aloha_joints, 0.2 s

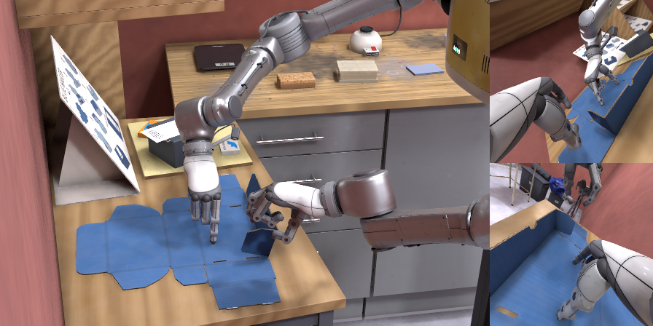R joints 59 29 -66 74 89 -50 -39, 687 -29 16, 1 0 -100, 13 99 0, 65, tips 10 -5 134, 16 106 136, 7 47 80, -11 44 71. L joints 44 60 -82 108 -36 -31 105, 620 143 99, 48 -23 -85, -70 48 -53, 20, tips 16 -25 122, 17 -76 123, 7 -47 80, -11 -43 71. Torso joints 864. Base. Camera 985 1333 911, -23 -85 -47, -96 27 -1
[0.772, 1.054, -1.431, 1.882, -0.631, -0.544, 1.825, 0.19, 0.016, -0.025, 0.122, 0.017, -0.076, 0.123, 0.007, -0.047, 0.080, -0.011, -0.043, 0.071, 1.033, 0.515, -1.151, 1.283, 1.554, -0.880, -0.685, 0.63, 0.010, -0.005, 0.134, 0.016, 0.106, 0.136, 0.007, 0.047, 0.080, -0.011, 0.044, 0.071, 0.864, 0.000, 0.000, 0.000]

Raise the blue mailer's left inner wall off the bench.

[0.758, 1.094, -1.335, 1.754, -0.688, -0.190, 1.851, 0.20, 0.016, -0.025, 0.122, 0.017, -0.077, 0.123, 0.007, -0.047, 0.080, -0.011, -0.043, 0.070, 1.027, 0.485, -1.171, 1.234, 1.547, -0.883, -0.699, 0.49, 0.011, 0.006, 0.135, 0.018, 0.101, 0.137, 0.007, 0.047, 0.081, -0.011, 0.043, 0.072, 0.863, 0.000, 0.000, 0.000]
